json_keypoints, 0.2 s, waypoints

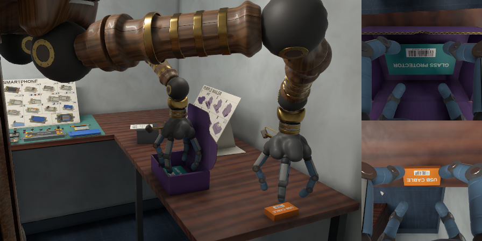R 668 -389 87, 0 0 -100, 55 -84 0, 90, tips 0 -54 179, 54 0 179, 0 55 179, -55 0 179. L 547 0 69, 1 0 -100, -50 87 0, 108, tips 0 64 179, 64 0 179, 0 -64 179, -64 0 179. Base. Camera -121 -951 538, 56 79 -25, 81 -58 1
{"right": {"points": [667.8, -389.0, 207.4, 637.8, -342.8, 87.5, 697.5, -434.7, 87.2], "thumb": [0.0, -54.5, 178.9], "index": [54.3, 0.0, 178.7], "middle": [-0.2, 54.7, 178.5], "ring": [-54.6, -0.1, 178.9]}, "left": {"points": [546.4, -0.2, 189.5, 514.9, 55.4, 69.3, 579.2, -55.8, 69.6], "thumb": [0.0, 63.8, 178.8], "index": [64.2, -0.1, 179.0], "middle": [-0.1, -64.1, 179.0], "ring": [-64.0, 0.0, 179.0]}, "base": [0.0, 0.0, 0.000]}

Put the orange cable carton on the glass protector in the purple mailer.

{"right": {"points": [667.7, -389.0, 207.2, 637.6, -342.6, 87.3, 697.6, -434.9, 87.0], "thumb": [0.0, -54.4, 178.4], "index": [54.6, 0.0, 178.8], "middle": [-0.2, 54.3, 178.9], "ring": [-54.4, -0.1, 179.0]}, "left": {"points": [545.4, -0.7, 210.0, 516.2, 50.8, 90.0, 575.4, -51.8, 90.0], "thumb": [0.0, 58.3, 178.3], "index": [57.8, -0.1, 178.5], "middle": [-0.1, -57.7, 178.6], "ring": [-57.5, 0.0, 178.5]}}
